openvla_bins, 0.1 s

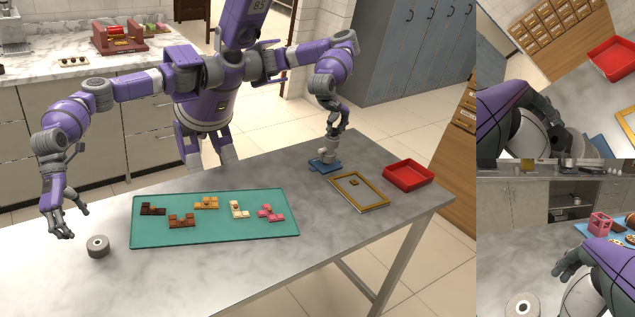R -423 168 979, 39 79 46, -19 56 -81, 70, tips 15 4 124, 24 89 126, 7 89 125, -10 40 67. L 346 -99 1341, -7 81 58, -83 28 -48, 29, tips 15 -24 124, 24 -67 125, 6 -69 125, -10 -44 55. Base. Camera 833, 8 -81 -58

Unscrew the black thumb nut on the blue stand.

128 128 128 128 128 128 185 128 128 128 128 128 128 128 128 128 128 128 128 128 128 128 128 128 128 77 128 130 128 128 127 129 128 126 128 128 128 128 128 128 128
